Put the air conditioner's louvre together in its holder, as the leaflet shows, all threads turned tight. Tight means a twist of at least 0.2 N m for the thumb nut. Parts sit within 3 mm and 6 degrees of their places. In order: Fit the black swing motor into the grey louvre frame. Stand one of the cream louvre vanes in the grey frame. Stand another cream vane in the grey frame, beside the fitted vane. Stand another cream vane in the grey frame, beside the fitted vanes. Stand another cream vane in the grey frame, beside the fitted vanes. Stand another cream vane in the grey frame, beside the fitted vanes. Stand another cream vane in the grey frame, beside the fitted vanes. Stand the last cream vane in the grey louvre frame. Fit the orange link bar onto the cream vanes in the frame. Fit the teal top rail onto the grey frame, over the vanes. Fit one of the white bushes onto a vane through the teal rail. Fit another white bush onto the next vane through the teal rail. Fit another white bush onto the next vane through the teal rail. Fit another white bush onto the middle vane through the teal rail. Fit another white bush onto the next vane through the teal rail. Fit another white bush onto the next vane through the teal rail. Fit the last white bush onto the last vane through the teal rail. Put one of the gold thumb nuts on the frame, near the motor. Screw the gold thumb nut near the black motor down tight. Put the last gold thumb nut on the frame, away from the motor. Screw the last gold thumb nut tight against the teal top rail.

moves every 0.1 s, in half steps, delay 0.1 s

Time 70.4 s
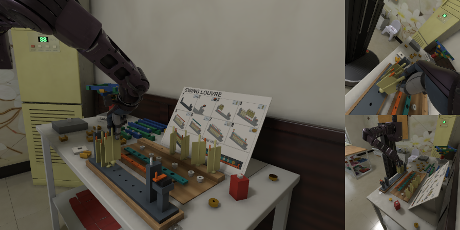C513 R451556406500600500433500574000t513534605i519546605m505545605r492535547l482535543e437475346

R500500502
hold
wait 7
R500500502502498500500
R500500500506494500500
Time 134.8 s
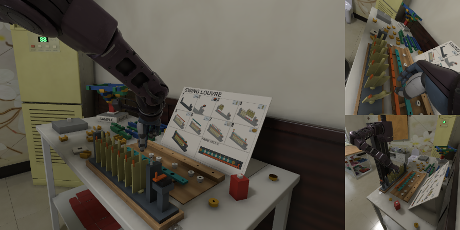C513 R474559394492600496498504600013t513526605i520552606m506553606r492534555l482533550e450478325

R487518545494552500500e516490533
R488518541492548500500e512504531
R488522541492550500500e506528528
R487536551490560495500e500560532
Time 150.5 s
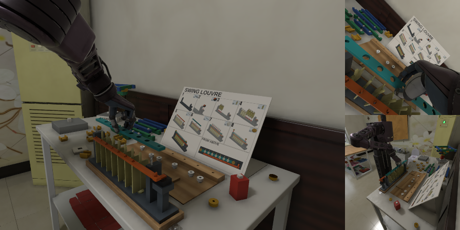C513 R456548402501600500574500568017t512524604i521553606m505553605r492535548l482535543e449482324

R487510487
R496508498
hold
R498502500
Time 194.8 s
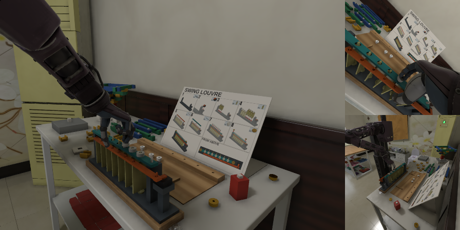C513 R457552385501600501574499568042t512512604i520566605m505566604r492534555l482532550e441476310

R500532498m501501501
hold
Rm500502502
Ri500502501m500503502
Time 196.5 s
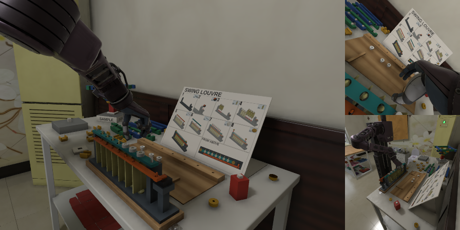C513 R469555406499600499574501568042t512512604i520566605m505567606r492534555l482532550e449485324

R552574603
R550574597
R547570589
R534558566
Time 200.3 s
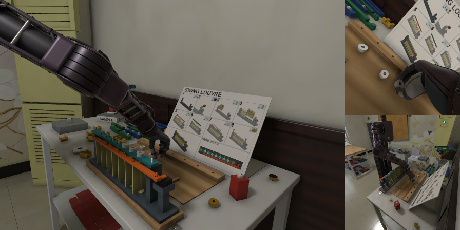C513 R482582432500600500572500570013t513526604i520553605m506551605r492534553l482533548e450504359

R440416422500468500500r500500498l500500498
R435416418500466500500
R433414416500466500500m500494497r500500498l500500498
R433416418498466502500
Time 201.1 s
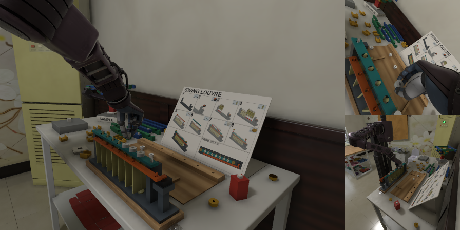C513 R460551402501600500537499593012t513526604i520552605m505550605r492534549l482534544e447479319

R483504481
R492508494500496500500
R498506500498498500500
Rr500501499l500501500
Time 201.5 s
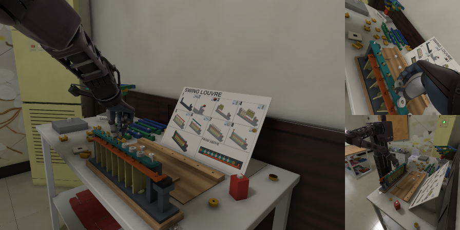C513 R456550396500600501531499595012t513526604i520552605m505550605r491535548l482535543e444477314

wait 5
R498500502
hold
R500500502
R502500500
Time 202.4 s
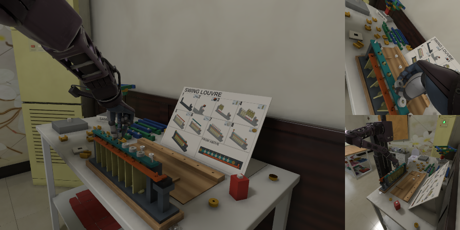C513 R456550396500600500530500595012t513526604i520552605m505550605r491536547l482535543e444477315

R502504500
R500508500
R498510502
R498510502
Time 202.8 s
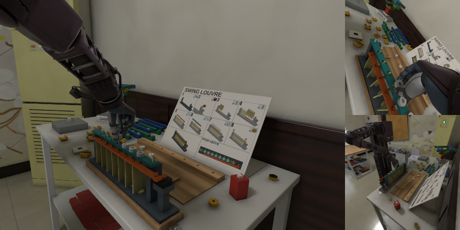C513 R456552396500600500530500595012t513526604i520552605m505550605r491536547l482535543e444477315

R500510502
R500510500
R498510500
R498512502
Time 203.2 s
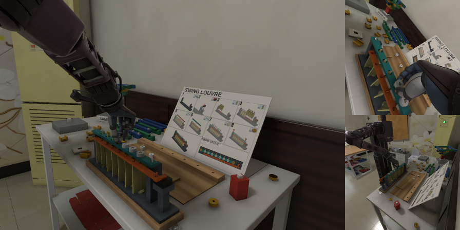C513 R456554396500600500530500595012t513526604i520552605m505550605r491536547l482535543e445478315

R498512502
R498512502
R500500502
Ri498492497m500496498
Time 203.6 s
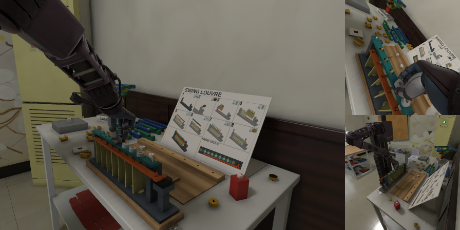C513 R456555396500600500530500595012t512526604i520552605m505549604r491536547l482535543e445479316

hold
hold
hold
hold
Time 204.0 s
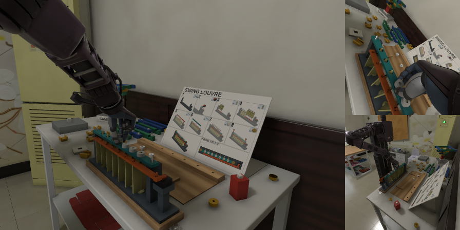C513 R456555396500600500530500595012t512526604i519552605m505549604r491536547l482535543e445479316

R498498500t501510497i499494498m500497499
R498500500t500504499i500498499m500499499
Rt500499500i500501500m500501500
Rt500497500i500503500m500503500
Rt500495500i500505500m500505500
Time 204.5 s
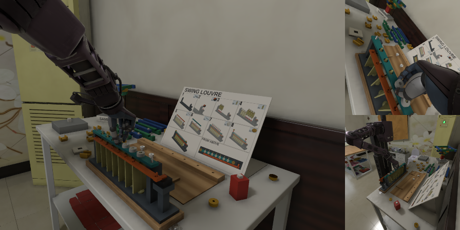C513 R456555396500600500530500595015t512525604i520554605m505551605r491536547l482535543e445479316

Rt500486500i500514500m500517500r500498502l500500502
Rt500489500i500511500m500514500r500499505l500498504
Rr500498505l501497504
Rm500503500r500500503l501498504
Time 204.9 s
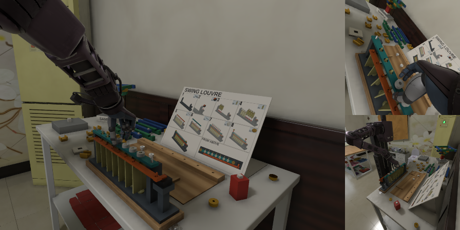C513 R456555396500600500530500595040t512513604i520566605m505565605r492534550l482534545e445479316

Rr500500502l500500502
Rr500500502l500500502
hold
R498498502r500500502
R498492502l500500501
R498486502
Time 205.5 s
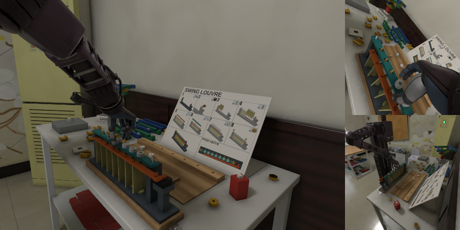C513 R456555396500600500530500595042t512512604i520567605m505567605r492534554l482533549e445479316

R498482500
R496480498
R493484488
R489490477
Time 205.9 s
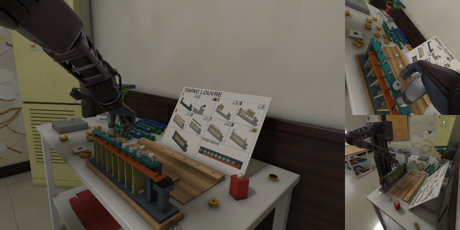C513 R456552396500600500530500595042t512512604i520567605m505567605r492534555l482533550e444477315

R486496469
R488502471
R491508481
R494512494
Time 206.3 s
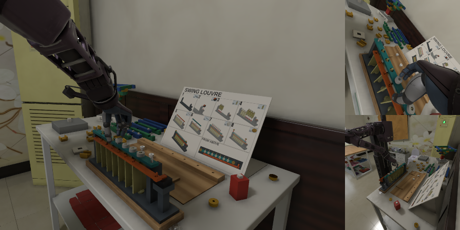C513 R454550391500600500530500595042t512512604i520567605m505567605r492534555l482533550e442474310

R498516500
R498520500500500500500m500500501
R498526500
R498532500m501501502
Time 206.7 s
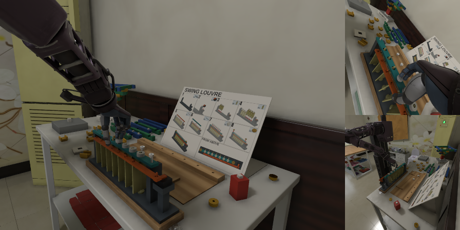C513 R454552390501600501530499595041t512512604i519566605m505566604r492534555l482533550e441475310

R498530500i501501501m501503502
Ri501502501
hold
R498524498m501505502
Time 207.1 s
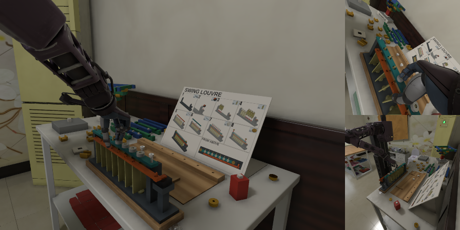C513 R454553390502600503530497595040t512512604i519565604m505564604r492534555l482533550e441475310

Ri501503502m501505503
R498520498i502503502m501505503
R498510498m500506503
R498502500
R498492502
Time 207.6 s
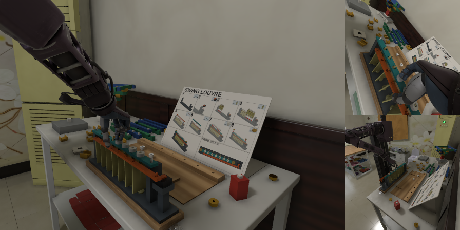C513 R454553390501600503530497595042t512512604i520567606m506566605r492534555l482533550e441475310

R503484514
R514478537i499499499m500501500
R524486566m500497498
R539504594i499499499
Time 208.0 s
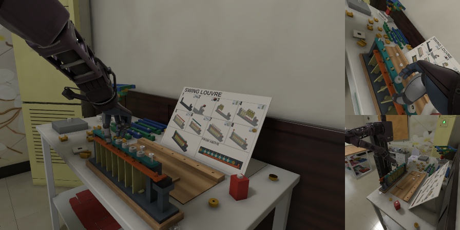C513 R455550392500600500530499595044t512512604i521568606m506570607r492534555l482533550e442475311

R547528613
R549548619m500499500e545550613
R545564615
R544570611
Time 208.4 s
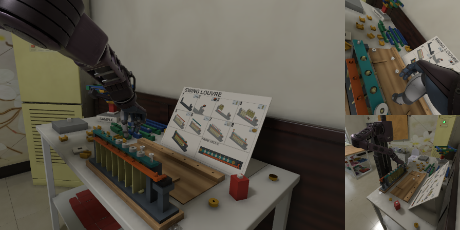C513 R464555412500600500530500595042t512512604i520567605m506567605r492534555l482533550e451484329

R542574607
R540574601
R535566584
R523550555
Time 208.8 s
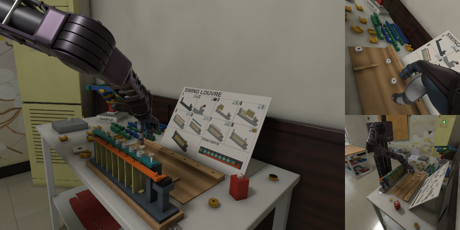C513 R472569433499600500530500595042t512512604i520567605m506567605r492534555l482533550e454494353

R512534529
R504518508
R500510500
hold
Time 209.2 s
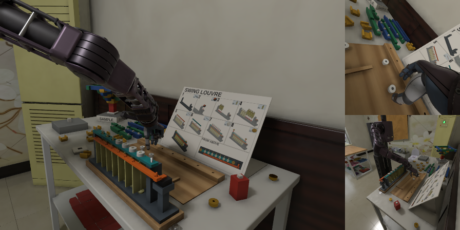C513 R475576441500600500530500595042t512512604i520567605m506567605r492534555l482533550e452499364

hold
hold
R498500500
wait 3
R498514500t500505500i500495500m500495500
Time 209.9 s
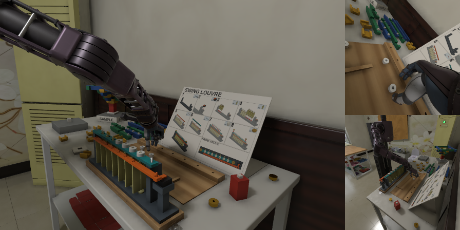C513 R476577441500600500530500595042t512512604i520567605m506567605r492534555l482533550e452499364

R498528500
R498538500i500495500m500495500
R498538500t500504500i500495500m500495500
R498528502t500504500i500495500m500495500
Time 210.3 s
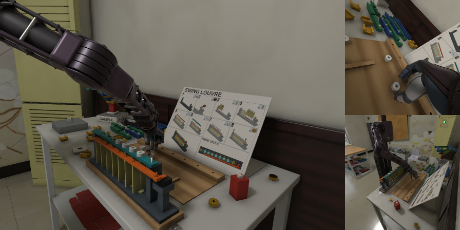C513 R476583441500600500530500595032t512516604i520562605m506561605r492534555l482533550e450502366

R498516500i500495500m500494500
R498506500t500504500i500495500m500494500e500498506
Rt500504500i500495500m500494500
Rt500504500i500495500m500494500
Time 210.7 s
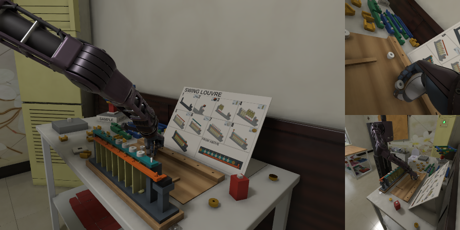C513 R476586441500600500530500595021t512521604i520555605m506554606r492534555l482533550e449504369

Rt500504500i500495500m500494500
R496498500t500504500i500495500m500494500
Rt500501500i500499500m500498499
R498494500t501507498i499498499m499497498
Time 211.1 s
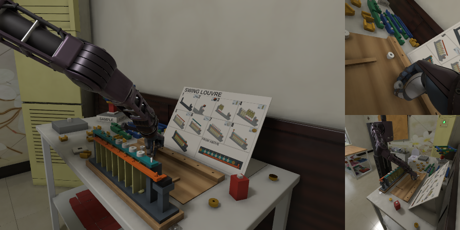C513 R476586441500600500530500595015t512522605i520551606m506549606r492534555l482533550e449503369

R496488498t501512496i499496498m499496497r500500498l501500498
R491472489500498500500t502515496i499494498m499494497
R481456477t501513496m500494497r500500497
R467438456500494500500i499492497l501500498
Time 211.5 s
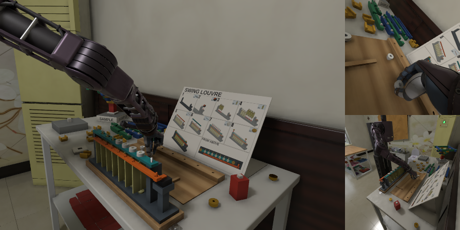C513 R475583440500600500529500596012t513525604i520552605m505548605r492534553l482533548e450502367

R452428437500492500500r500500498
R442420422500490500500r500500498l500500498
R439418416500488502500
R437418414500488502500i498493498r500500498l500500498
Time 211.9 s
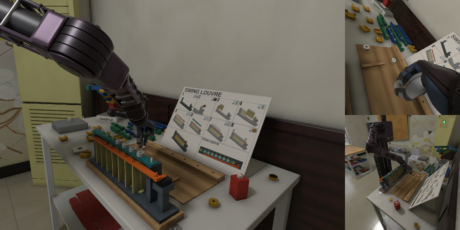C513 R466569427501600500524500597012t512525604i521551605m505548605r492534551l482533546e453495349

R437420416500488502500
R437430418500488502500r500500498l500501498
R440440422498488502500
R453460441498490502500
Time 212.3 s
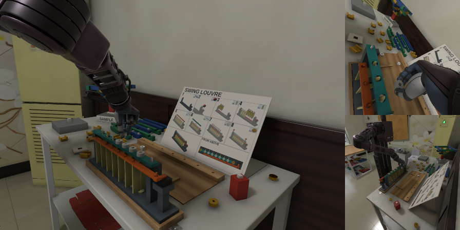C513 R455554411501600501517499599012t512525604i520551605m505548605r492534549l482533544e451484329

R468478462r500501499l500501499
R483494481
R492502494
R498504500500498500500
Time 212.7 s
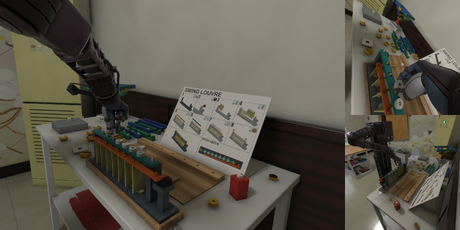C513 R449550403500600500513500599012t512525604i520551605m505548605r492534548l482535543e447479319

Rr500501499
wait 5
R498500500
hold
R500500502
R502502502
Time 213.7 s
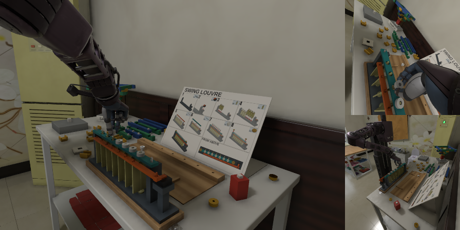C513 R450550403500600500513500599012t512525604i520551605m505548605r492535547l482535543e447479319

R502504502
R498508502
R498510502
R498510502
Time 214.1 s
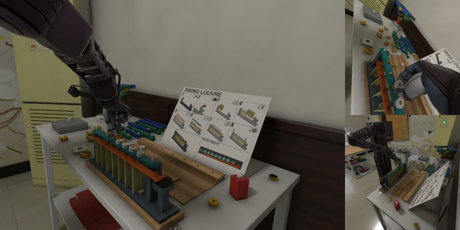C513 R450551404500600500513500599012t512525604i520551605m505548605r492535547l482535543e447480320

R498510500
R498512500
R498512502
R498510502
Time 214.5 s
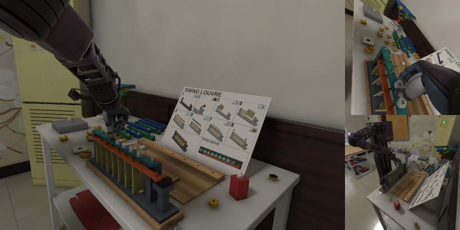C513 R450553403500600500513500599012t512525604i520551605m505548605r492535547l482535543e447481320

R498510502i498492497m500495498r499501500
R498512500
R498500502
hold
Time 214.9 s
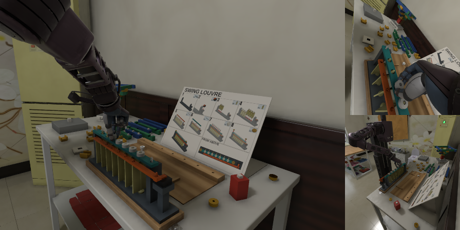C513 R450555404500600501512499599012t512524604i519550605m505548605r491536547l482535543e447481321

hold
R498500500
hold
hold
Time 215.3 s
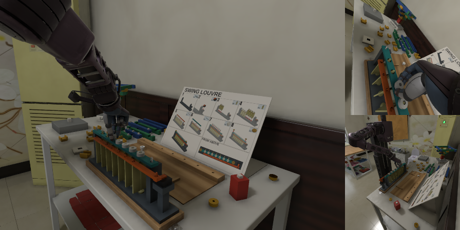C513 R450554404500600500513500599013t512524604i519550605m506548605r491536547l482535543e447481321

Rt501511497i500494498m500496499
Rt501504499i500498499m500499499
Rt500499500i500501500m500501500
R498502502t500497500i499503500m500503500
